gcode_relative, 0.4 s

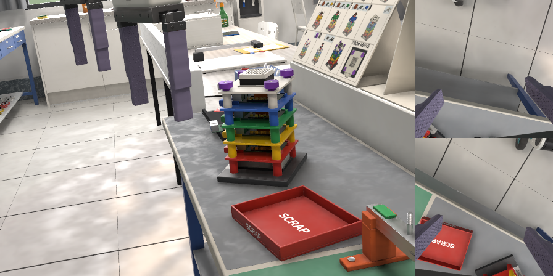R 403 -429 207, 0 0 -100, 0 100 0, 128. L 437 -57 230, 0 0 -100, 0 100 0, 128. Base. Camera 98 -1087 379, 47 83 -30, 85 -52 -11

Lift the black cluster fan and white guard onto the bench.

M100 (base) 5.3 0.0 -1.0
